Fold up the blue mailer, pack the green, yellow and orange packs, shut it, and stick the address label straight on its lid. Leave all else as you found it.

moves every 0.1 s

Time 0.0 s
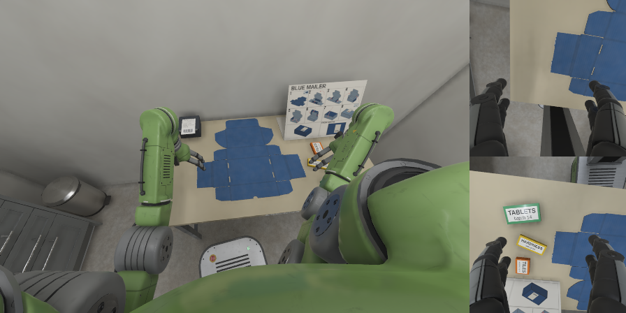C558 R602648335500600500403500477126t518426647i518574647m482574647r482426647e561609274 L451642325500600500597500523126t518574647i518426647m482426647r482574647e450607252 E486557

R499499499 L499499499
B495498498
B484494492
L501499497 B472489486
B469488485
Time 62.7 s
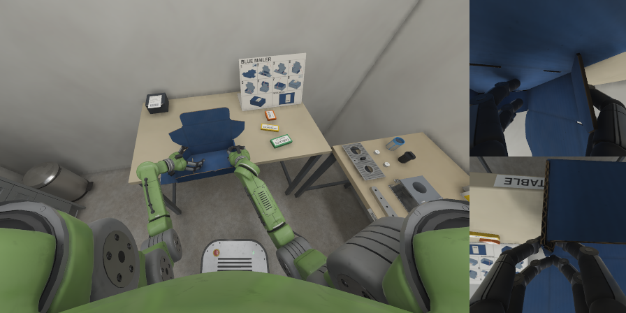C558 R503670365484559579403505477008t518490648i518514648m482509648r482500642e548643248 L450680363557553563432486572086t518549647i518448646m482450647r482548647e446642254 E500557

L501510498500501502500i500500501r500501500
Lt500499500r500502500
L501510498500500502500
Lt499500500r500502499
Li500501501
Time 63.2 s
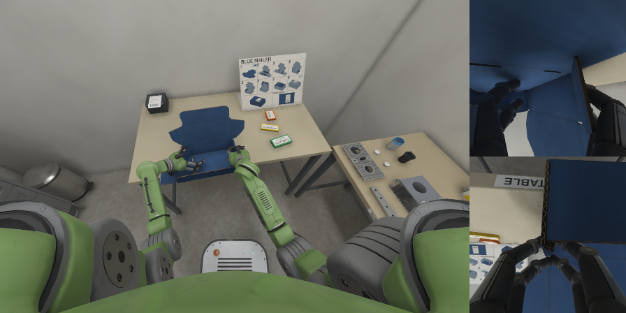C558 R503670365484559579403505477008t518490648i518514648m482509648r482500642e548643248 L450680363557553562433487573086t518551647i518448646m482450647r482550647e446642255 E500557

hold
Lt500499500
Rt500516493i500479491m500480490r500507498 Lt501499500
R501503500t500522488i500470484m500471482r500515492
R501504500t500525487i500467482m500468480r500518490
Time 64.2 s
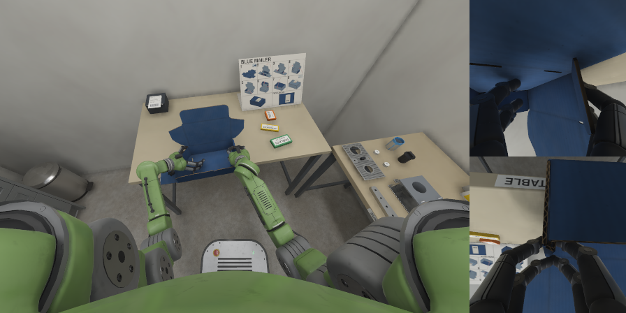C558 R503670365484560579403505477005t518491647i518512647m482509648r482501641e547643248 L450680364558553562433487573087t519551647i518449646m482450647r482552647e446642255 E500557

R500509500497500500500
R500510500 Li500501501r500498500
R500511500
R500512500496500499500 Lr500497500
hold
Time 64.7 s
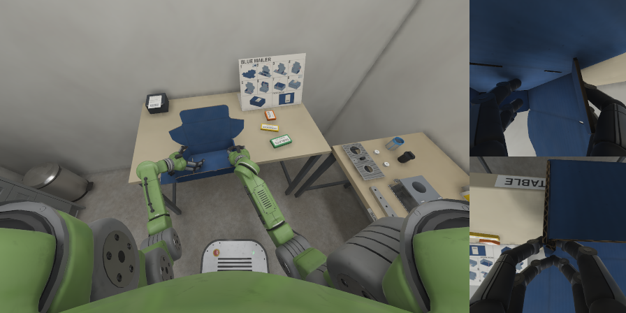C558 R503670366484561578403505476005t518491647i518512647m482509648r482501641e547643249 L450680364558553562433487573086t519552647i518449647m482450647r482552647e446642256 E500557

R500513500
hold
Lr500497500
Li500501500
Rt500527484i500464477m500463475r500522486 Lt500498500i500501500
R500513500498500500500t500528483i500463476m500462473r500523485 Li500501500r500497500
R500514500499500500500 Li500500501
R500515499i500463476
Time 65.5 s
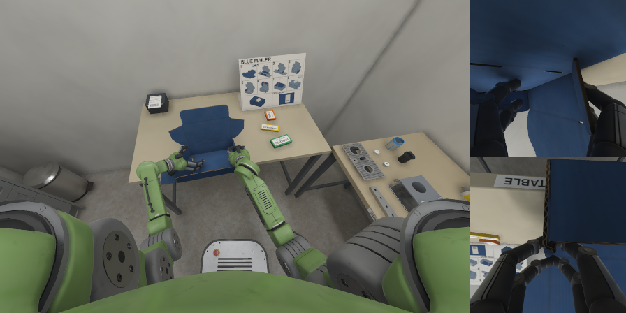C558 R503670366484559579403505477004t518492647i518511647m482509648r482501641e547643249 L450680364558553562433487573086t519551647i518449646m482450647r482551646e446642256 E500557

R500516499 Lt500497500
R499519500
R499521500496500499500
R499523500495500499500
R500525500493500499500 Li500499500
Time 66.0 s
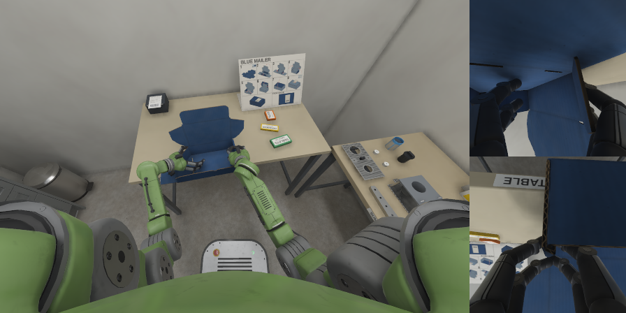C558 R502670366484559579403505477003t518491647i518511647m482509648r482501641e547643250 L450680364557553563433487573086t519552646i518450647m482450647r482551646e446642256 E500557

R500527500 Lt499497501
R500529500493500498500
R499531500493500498500
Lt500496500
Li500498500r500496501
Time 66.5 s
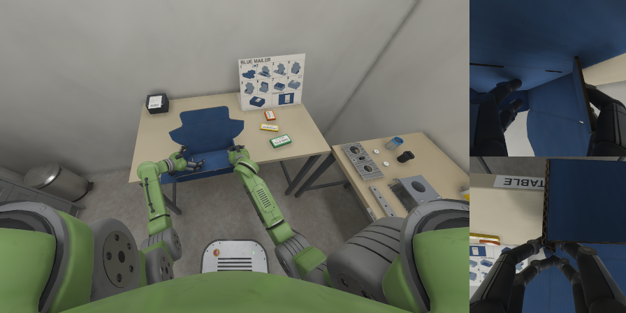C558 R502671367484561578403505477003t518492647i518511647m482509648r482501639e546643252 L449680365557552563432487572086t518552647i518450646m482450647r482551647e445642257 E500557

hold
Li500497500
R500531499
R500529499t501527485i500466479m500463476r500521489 L500507500498500502500t500496500
R500524499496499499500t501526486i500467480m500464477r500520490 L498503500495499501500i500497501
R500519498498499499500t501525486i500468481m500465478r500519491 L495499500492501499500r500497500
R500514498500500500500 L491494502491508498500
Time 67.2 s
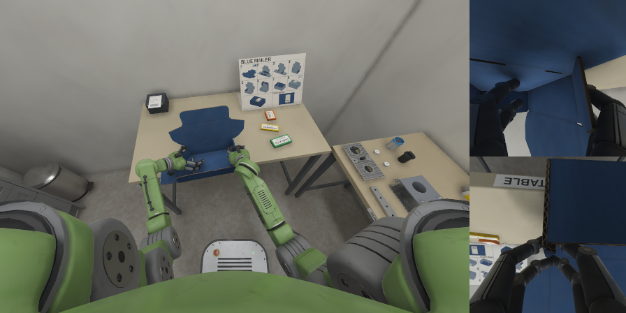C558 R503670366484559579403505476003t518491647i518511647m482509648r482501640e547643249 L449680363558557558433493574087t518550647i518447647m482450647r482549647e445641257 E500557

R501511498501500500500t500524487i500469482m500466479r500518491 L487490503491515497500i500501500
R501508499501500500500m500467479 L483489501490520495500i500502500r500499500
R501507499500500500500 L484491499491517495500t500502500r500502500
L491494499495510497500
Ri500470483m500467480 Lt500503500r500503500
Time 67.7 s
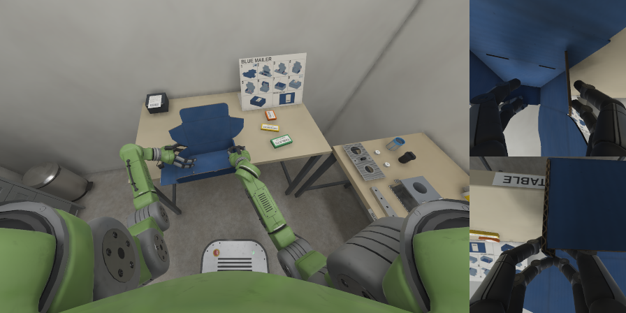C558 R503670364484557580403506476003t518492647i518510647m482509648r482501641e549643246 L443676362574558534453507588085t518550647i518448647m482450647r482550647e435634273 E500557

Rt501523488
hold
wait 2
L501501501
hold
hold
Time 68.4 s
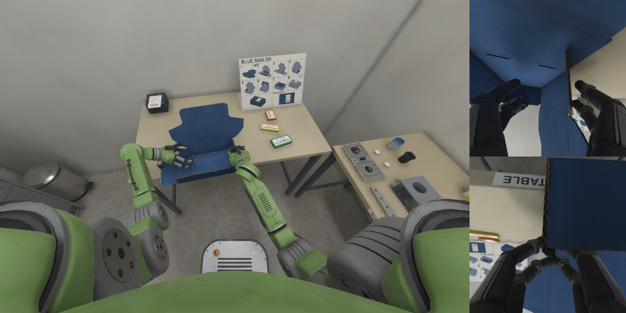C558 R503670365484557580403506476003t518492647i518510647m482509648r482501641e548643246 L444676362574558534453507588087t518551647i518448647m482450647r482551647e435634274 E500557

L501500500
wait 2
Lt500507500i500494500m500493500r500507500
Lt500524496i500477496m500476497r500524496
Lt500537489i500460488m500459489r500540488
Lt500540482i500457483m500457483r500542483
Lt500527484i500470484m500470484r500530484
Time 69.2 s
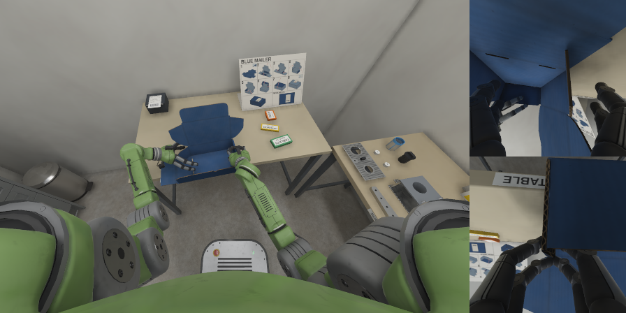C558 R503670365484557580403506476003t518492647i518510647m482509648r482501641e548643246 L444676362574558534453507588126t518587637i518412638m482412638r482588638e435634274 E500557

Lm500486490
Rm500468480r500517490 Lr500505496
Rm500469480r500516490
Ri500471483r500515490
hold
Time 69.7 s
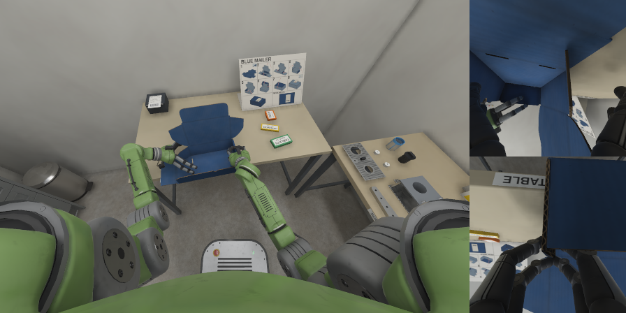C558 R503670365484557580403506476003t518492647i518510647m482509648r482501641e548643246 L444676362574558534453507588126t518601627i518398629m482398629r482602629e435634274 E500557

Rt500523488r500516491 L498493497497504499500
Rm500469481 L495486494493509497500
Rm500470481r500516491 L494482489492511496500
R501507499m500469481r500517491 L495485483493510496500
L497490476496506498500
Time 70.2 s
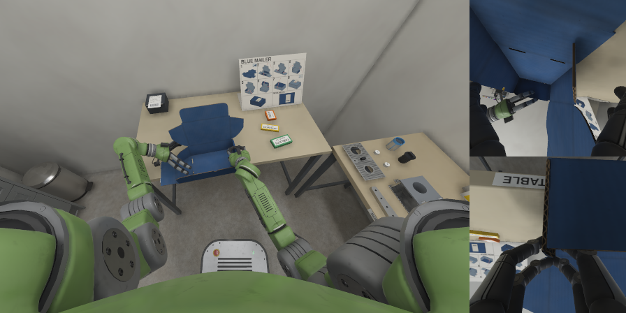C558 R503670365484557580403506476003t518492647i518510647m482509648r482500641e548643246 L442670357580557519466518592126t518601627i518399629m482398629r482602629e430629279 E500557

L498497471500501500500
L499506469505494502500
L498514472509487504500
L499520480510484505500
L500522489510485504500
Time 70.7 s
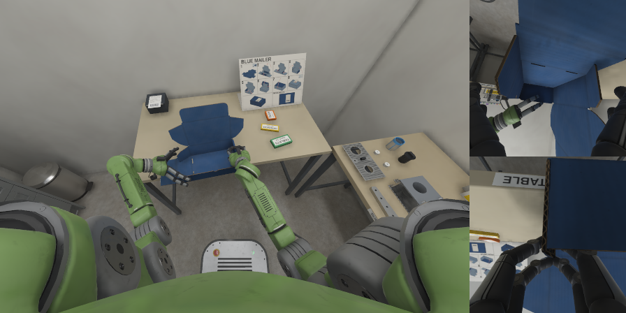C558 R503670365484557581403506476003t518492647i518510647m482509648r482500641e548643247 L440674344573558535452507588126t518601627i518399629m482398629r482602629e439637260 E500557

L500518501507494503500
L501512511504504501500
L503506519501512501500
L507503519500517500500
L510500515500517500500
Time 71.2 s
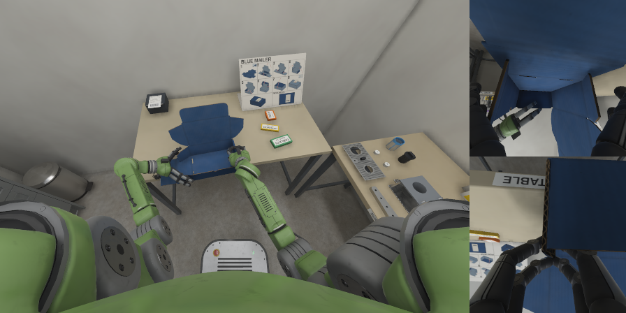C558 R503670365484557581403506476003t518492647i518511647m482509648r482500641e548643246 L441679349575557533460500592126t518601627i518399629m482398629r482602629e437637265 E500557

L513498509500515500500
L512499504500512501500
L509499501500509501500i500498499
L506499500
L503500500500501500500
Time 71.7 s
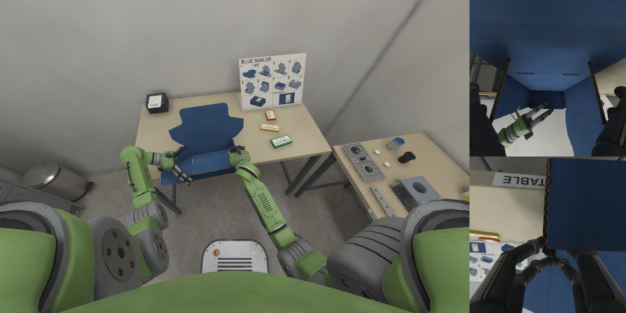C558 R503670365484557581403506476003t518492647i518511647m482509648r482500641e548643246 L446679351580557517479500598126t518601627i518396628m482398629r482602629e434634274 E500557

hold
hold
R501506499499500500500 Lt500498502i500502501m500503502
R501505499499499500500t500522489i501472484m500469482r500516492 Lt500492506m500509505
Lt500488509m500513508
R501504499t500521489i501473485m500471483r500515493 Lt500492506m500499499
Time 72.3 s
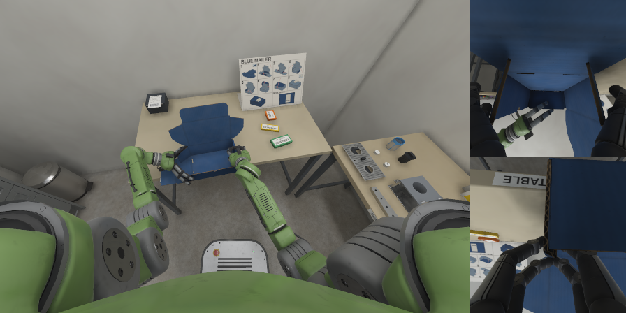C558 R503670365483557580403506476003t518492647i518511647m482509648r482500641e549643246 L446679351580557517479500598126t518594633i518398629m482405633r482602629e434634274 E500557

Lt500496503m500495497
Ri501474486m500471484 Lt500498502
Rt500520490m500472484r500514493 Lt500498502
Lt500497502
Li500507506m500508506r500493506
hold
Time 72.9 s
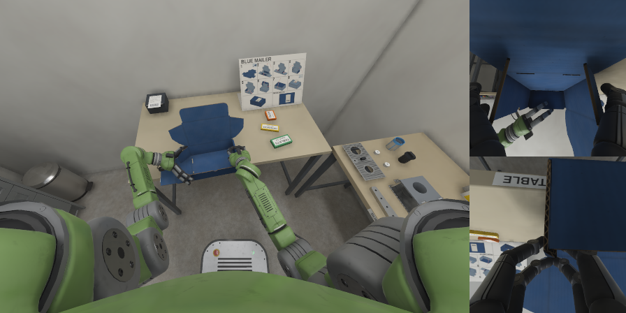C558 R503670364483557580403505476003t518492647i518511647m482509648r482501641e549643246 L446679351580557518479500598126t518587638i518399630m482402631r482601629e434634274 E500557

Lt500498501i500508506m500508506r500493506
Lm500506504
Lr500496503
hold
Lm500504502
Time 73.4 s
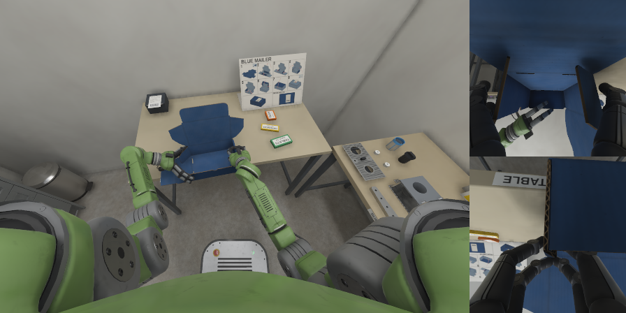C558 R503670364483557580403506476003t518492647i518511647m482509648r482501641e549643246 L446679351580557518479500598126t518585639i518407636m482408635r482597633e434634274 E500557

hold
R501500500500500500500 L501499500
hold
hold
Lr500497502
hold
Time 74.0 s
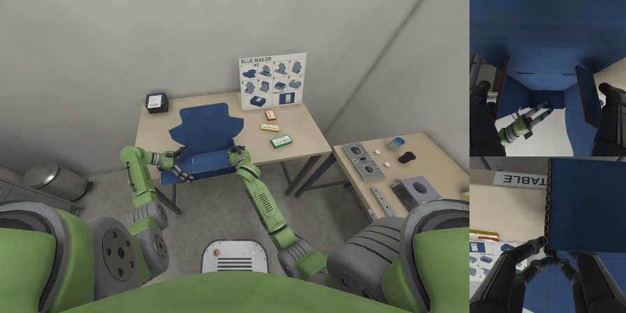C558 R503670364483557581403506476003t518492647i518511647m482509648r482500641e549643245 L446679351580557518478500598126t518585639i518407636m482409636r482596633e434634273 E500557

hold
L501500499
Re500493500 Le499494501
R500502498 L502500498
R501504497499500501500 L503499497
R501505496t500518491i500477488m500474486r500512495
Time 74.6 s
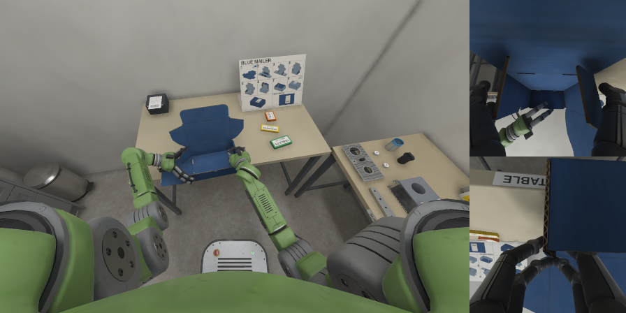C558 R503672364483557581403505476003t518492647i518511647m482509648r482500641e549643245 L446681350580557518478500598126t518585639i518407636m482409636r482597633e434634273 E500557

Rt501520490i500474486m500472484r500514493
L502500499
hold
Rt500520490
hold
hold
hold
hold
hold
hold
hold
hold
hold
hold
hold
hold
hold
hold
hold
hold
hold
hold
hold
hold
hold
hold
hold
hold
hold
hold
hold
hold
hold
hold
hold
hold
hold
hold
hold
hold
hold
hold
hold
Ri501474486r500513494
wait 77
Ri501474486r501512495
hold
hold
hold
hold
hold
hold
hold
hold
hold
Ri501474486r501512495
Ri501474486r501512495
Ri501474486r501512495
Ri501474486r501512495
Ri501474486r501512495
Ri501474485r501512494
Ri501474485r501512494
Ri501474486r501512495
Ri501474486r501512495
Ri501474486r501512495
Ri501474486r501512495
Ri501474486r501512495
Ri501474486r501512495
Ri501474486r501512495
Ri501474486r501512495
Ri501474486r501512495
Ri501474486r501512495
Ri501474486r501512495
Ri501474486r501512495
Ri501474486r501512495
Ri501474486r501512495
Ri501474486r501512495
Ri501474486r501512495
Ri501474486r501512495
Ri501474486r501512495
Ri501474485r501512494
Ri501474485r501512494
Ri501474486r501512495
Ri501474486r501512495
Ri501474486r501512495
Ri501474486r501512495
Ri501474486r501512495
Ri501474486r501512495
Ri501474486r501512495
Ri501474486r501512495
Ri501474486r501512495
Ri501474485r501512494
Ri501474485r501512494
Ri501474486r501512495
Ri501474486r501512495
Ri501474486r501512495
Ri502474486r501512495
Ri502474486r501512495
Ri502474486r501512495
Ri502474486r501512495
Ri502474486r501512495
Ri502474486r501512495
Ri502474486r501512495
Ri502474486r501512495
Ri502474486r501512495
Ri502474486r501512495
Ri502474486r501512495
Ri502474486r501512495
Ri502474486r501512495
Ri502474486r501512495
Ri502474486r501512495
Ri502474486r501512495
Ri502474486r501512495
Ri502474486r501512495
Ri502474486r501512495
Ri502474486r501512495
Ri502474486r501512495
Ri502474486r501512495
Ri502474486r501512495
Ri502474486r501512495 L502499499
Ri502474486r501512495
Ri502474486r501512495 L502500498
R500505498i502474486r501512495
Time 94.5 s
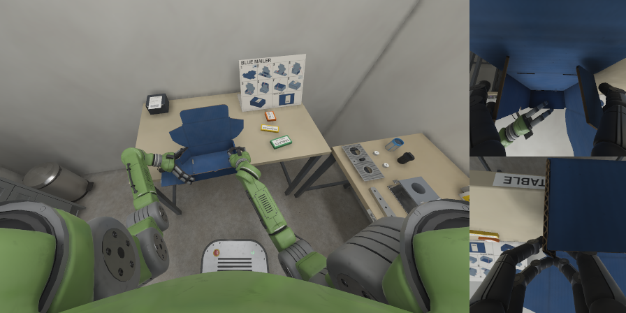C558 R503672364483556581403505476003t518492647i518510647m482509648r482501641e549643245 L446681350580557518478500598126t518585639i518407636m482409636r482597633e434634273 E500557

Ri502474486r501512495 L503499498
Ri502474486r501512495
Ri502474486r501512495
Ri502474486r501512495 L502500499
Ri502474486r501512495
Ri502474486r501512495
Ri502474486r501512495
Ri502474486r501512495
Ri502474486r501512495
Ri502474486r501512495
Ri502474486r501512495
Ri502474486r501512495
Ri502474486r501512495
Ri502474486r501512495
Ri502474486r501512495
Ri502474486r501512495
Ri502474486r501512495
Ri502474486r501512495
Ri502474486r501512495
Ri502474486r501512495
Ri502474486r501512495
Ri502474486r501512495
Ri502474486r501512495
Ri502474486r501512495
Ri502474486r501512495
Ri502474486r501512495
Ri502474486r501512495
Ri502474486r501512495
Ri502474486r501512495
Ri502474486r501512495
Ri502474486r501512495
Ri502474486r501512495
Ri502474486r501512495
Ri502474486r501512495
Ri502474486r502512495
Ri502474486r502512495
Ri502474486r502512495
Ri502474486r502512495
Ri502474486r502512495
Ri502474486r502512495
Ri502474486r502512495
Ri502474486r502512495
Ri502474486r502512495
Ri502474486r502512495
Ri502474486r502512495
Ri502474486r502512495
Ri502474486r502512495
Ri502474486r502512495
Ri502474486r502512495
Ri502474486r502512495
Ri502474486r502512495
Ri502474486r502512495
Ri502474486r502512495
Ri502474486r502512495
Ri502474486r502512495
Ri502474486r502512495
Ri502474486r502512495
Ri502474486r502512495
Ri502474486r502512495
Ri502474486r502512495
Ri502474486r502512495
Ri502474486r502512495
Ri502474486r502512495
Ri502474486r502512495
Ri502474486r502512495
Ri502474486r502512495
Ri502474486r502512495
Ri502474486r502512495
Ri502474486r502512495
Ri502474486r502512495
Ri502474486r502512495
Ri502474486r502512495
Ri502474486r502512495
Ri502474486r502512495
Rt499521489i502474486r502512495
Ri502474486r502512495
Ri502474486r502512495
Ri502474486r502512495
Ri502474486r502512495 Lm500503503r500497503
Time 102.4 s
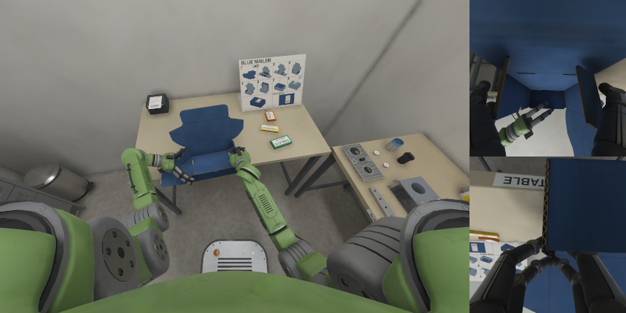C558 R503672364483556581403505476003t517491647i518510647m482509648r482501641e549643245 L446681350580557518478500598126t518585639i518407636m482409636r482597633e434634272 E500557

Rt500521489i502474486r502512495 Lr500495504
Ri502474486r502512495
Ri502474486r502512495
Ri502474486r502512495
Ri502474486r502512495
Ri502474486r502512495
Ri502474486r502512495
Ri502474486r502512495
Ri502474486r501512495
Ri502474486r501512495
Ri502474486r501512495
Ri502474486r501512495
Ri502474485r501513494
R500507498497499500500i502473485m500471483r501513494
R500510498495499499500t500522489i502473485r501513494
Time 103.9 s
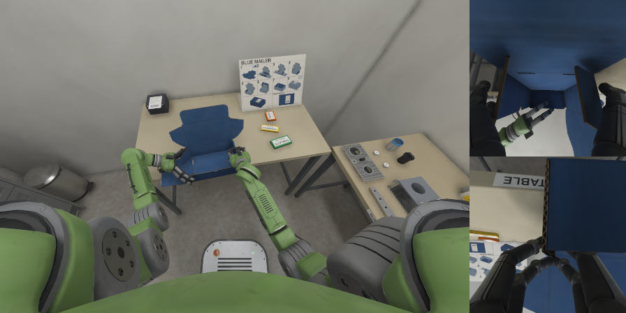C558 R503672364482557580403505475003t518491647i518510647m482509648r482501641e549643245 L446681350580557518478500598126t518585639i518407636m482409637r482597633e434634273 E500557

R500513498495499499500i502473485r501513494
R500516498495500499500i502473485r501513495
R500519498495500499500t501521489r500515493
R500522498494500499500
R501524498494500499500
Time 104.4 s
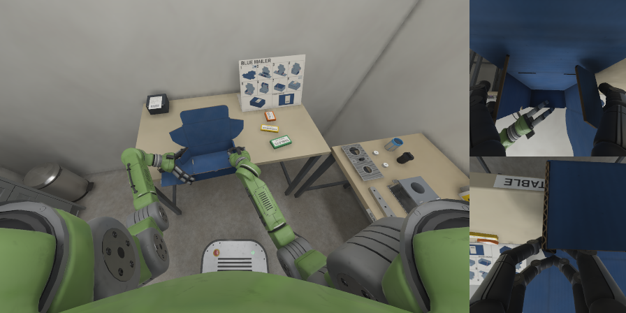C558 R503672365482560578403505475003t517491647i518510647m482509648r482501640e548643248 L446680350580557518478500598126t518585639i518407636m482410637r482597633e434634274 E500557

R501526498493500499500
R501527498 L502501501
R501528498
hold
R501526497
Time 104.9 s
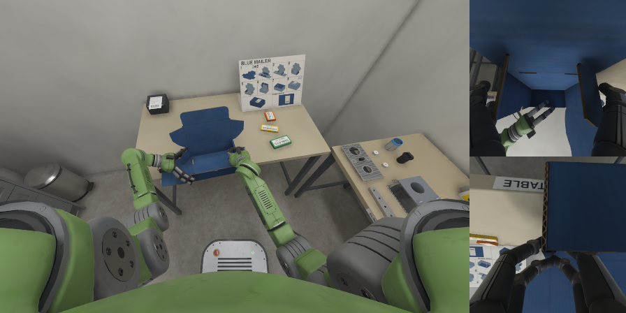C558 R503673366482560578403504475003t517491647i518510647m482510648r482502640e547643249 L446680350580557518478500597126t518585639i518407636m482411638r482597633e434635274 E500557

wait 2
R501519497496499498500t501513494i500483492m500480491r500508497
R501512497t500502499i500497499m500496499r500502500
R501505497497500499500t500499500i500501500m500501500r500499500
R501500497499500500500t500499500i500501500m500502500r500499500
R501498498t500499499i500502499m500502499r500498500
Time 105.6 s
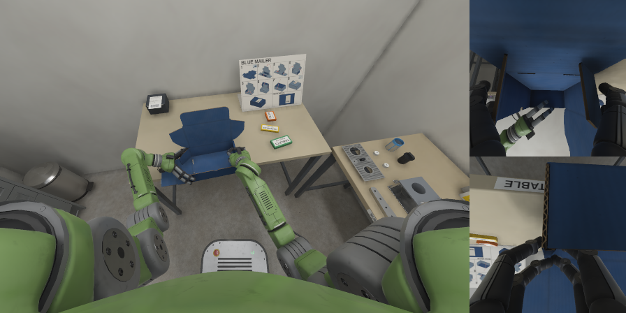C558 R503672364483561577403505474008t517488648i518512647m482512649r482501640e548642247 L447681350580557518478500598126t518585639i518407636m482410638r482595635e435634272 E500557

R500493498498499499500t500498499i500502499m500502499r500497500
R496476498488495493500t501493499i500507500m500507499r500488504
R492460497479488487500t501488499i500512500m500511499r500479505 Lm500503502r500497502
R490466497478476482500t501483498i500516500m500514499r500475505
R489484496480466480500t500483499i500517500m500516499r500475504
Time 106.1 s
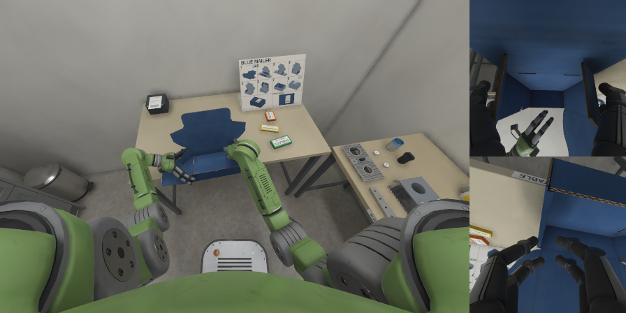C558 R500662362482579558411512456032t518475646i518523647m482522647r482482644e542637260 L447681350580557518478500598126t518585639i518407636m482412639r482593636e435634272 E500557

R489496496482461480500t500485500i500518500m500517500r500476502
R489499496483460481500t500486501i500519500m500518500r500478501
R489500496483460482500t500487500i500517500m500517500r500482500
R488500496483460482500t500491500i500510500r500490500
R487503497484460482500
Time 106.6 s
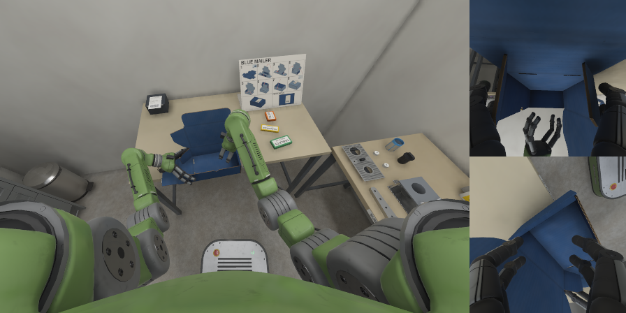C558 R494662359486597517468512406079t518453646i518548647m482547647r482452647e533625281 L447681349580557518478500598126t518585639i518407636m482412639r482593636e435635272 E500557

R486508497486461483500
R486524498491466489500
R488541499496474495500
R493552499499485498500
R498552500
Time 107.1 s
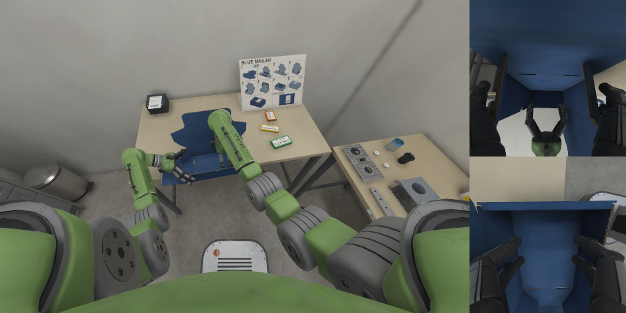C558 R488677358501600499522498402081t518451647i518549647m482549647r482451647e524620291 L447681349580557518478500598126t518585639i518407636m482412639r482593636e435635271 E500557

R501542499
R502529499
R502516498
R502516496r500496501
R502516496500501500500m500499501r500495501 Lr500497502
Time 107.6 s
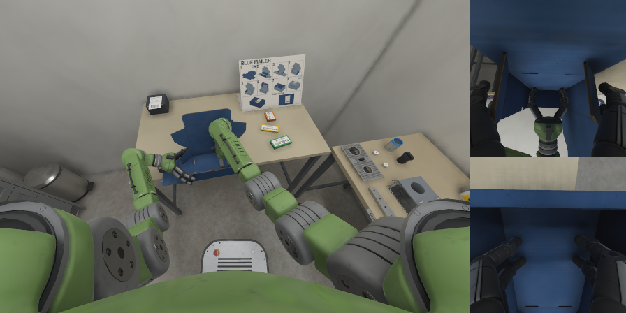C558 R487687361500600500523500403082t518451647i518550646m482550646r482454646e523621293 L447681350580557518478500598126t518585639i518407636m482413640r482593636e434635273 E500557

Ri500499501 Lr500496503
Ri500498501m500498501r500494502
Rr500493502 L499500500500501502500m500501501
Ri500497501m500497501r500492502 L489496499498502509500m500502501r500496503
Rr500491501 L479492497496502517500
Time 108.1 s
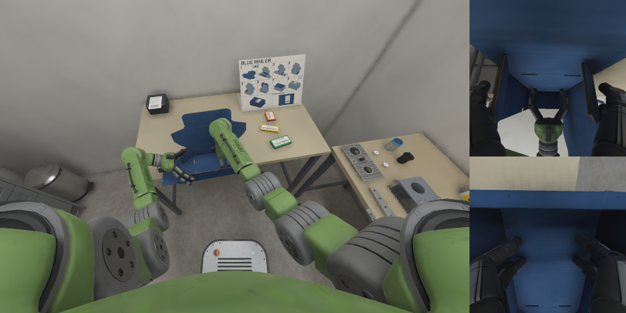C558 R487687361499600500523500403083t518451647i518550646m482550646r482455646e523621293 L445680350577561516479500598126t518585639i518407636m482414640r482592637e434634273 E500557

L479491498495501522500m500501501
Rm500497501r500490501 L487495499496501519500
Ri500497501m500497501r500490501 L495498500498501510500
Rm500497501r500489501 L499499501499500503500
Ri500497502
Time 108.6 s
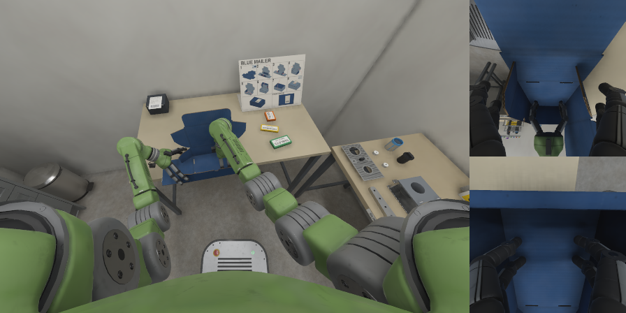C558 R487687360499600500523500403082t518451647i518549646m482549646r482454646e523621293 L438678349560579512480500598126t518585639i518407636m482415641r482589639e436633273 E500557

Rr500488501
R500501501500500500500m500497501
Rr500487500
Rm500499500
Ri500499500m500502500r500502500
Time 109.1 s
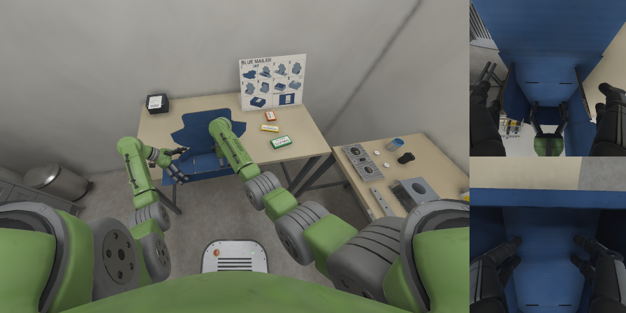C558 R487686360500600499524499403082t518451647i518549647m482547647r482444647e524621292 L438678348560579512480500598126t518585639i518407636m482415641r482589639e436633272 E500557

Rr500503500
R502504497r500505500 L501499498500500501500
R503512495501502500500i500499499r500506499 L500499498500500503500
R505518494m500501499r500506499 L498498498499500506500
R505518493501502500500r500505500 L495497499497500513500
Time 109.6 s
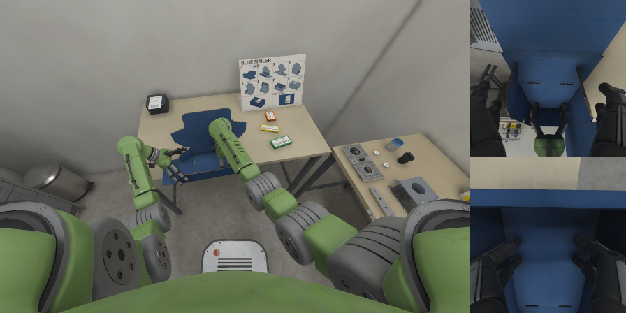C558 R487687360499600500523500403081t518451647i518548646m482548646r482447646e524621292 L438678348557582512481500598126t518585639i518407636m482415641r482589639e437633272 E500557

Ri500500501r500506501 L493497500497500517500
Rm500501501r500507501 L496498501498500512500
Rm500502502r500508501
Ri500501502r500509501
Ri500501502r500509501
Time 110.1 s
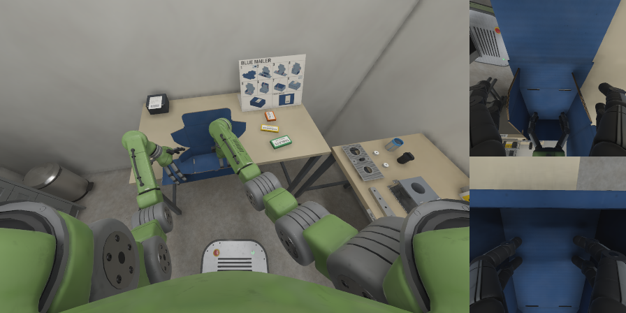C558 R487687360499600500523500403081t518451647i518548645m482548646r482447646e524621293 L435677348543590509480499598126t518585639i518407636m482415641r482589639e439633273 E500557

Ri500501502r500510501 Lm500501500
Ri500501502 Lt500498502i500504503m500503501r500497502
Rm500501502r500510501 Lt500494504i500510506m500506503r500492504
Ri500501502r500511501 Lt500490506i500516509m500508504r500488506
Lt500490506i500515508m500508504r500488505
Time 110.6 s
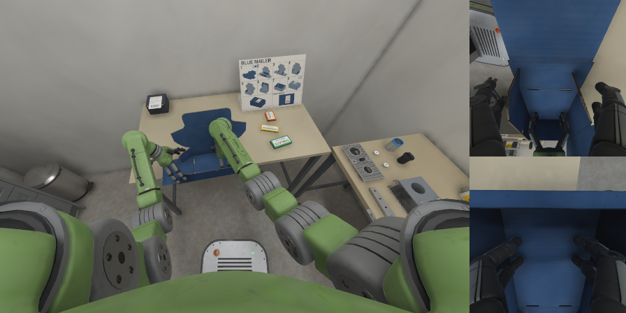C558 R487687361499600500522500403081t518451647i518548646m482549647r482450646e524621293 L435677348543590509480499598126t518580643i518416641m482420644r482582643e439633273 E500557

Rr500510501 Lt500493504m500506503r500492504
Li500505503
Lt500499501
Rm500501501 Lt500501500
L501500500500500501500t500497500i500505500m500504500r500495500
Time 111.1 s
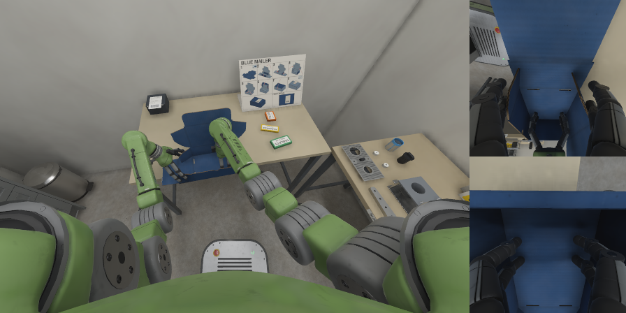C558 R487687361499600500522500403082t518451647i518549647m482549647r482451647e524621293 L435677348543590509480499598126t518573647i518426647m482426646r482575646e439633273 E500557

L501499500499500502500t500491500i500510500m500510500r500490500
L502499500499500504500t500489500i500511500m500512500r500495501
L502499500499500504500t500490500i500511500m500498500r500503500
Ri500502502 L502499500499500504500t500493499i500511499
L501499500499500504500t500495500i500511500
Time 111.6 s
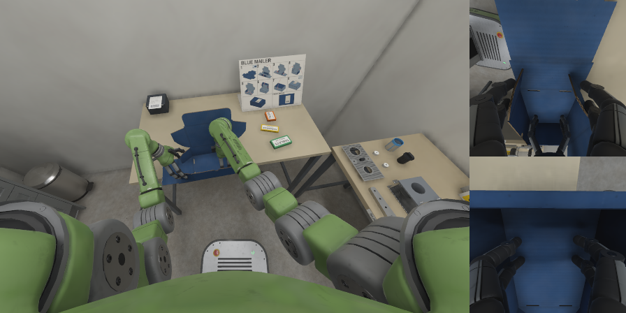C558 R487686361499600500522500403082t518451647i518549647m482549647r482452647e524621293 L436677348537592508480500598100t518558647i518443647m482428646r482574646e440633273 E500557

Ri500502501 L502499501499500505500t500495500i500511500
Rm500501500r500507501 L502499501499500505500t500495500i500498500
L502499500499500505500t500495500
L503499500499500504500
L503499501499500504500t500497500
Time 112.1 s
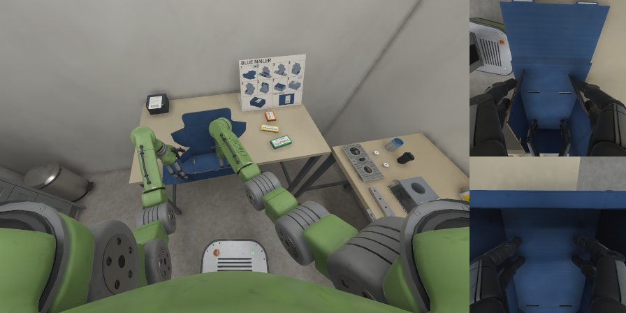C558 R487687361499600500522500403082t518451647i518549647m482549647r482452647e524621293 L436677348530595506480500598093t518552647i518443646m482428647r482574646e442633273 E500557

L503499501499500504500
Rr500506500 L504499501499501504500t500498500
L504500500499501504500
L504500500499500505500
Ri500503501 L504499501499500505500t500499500
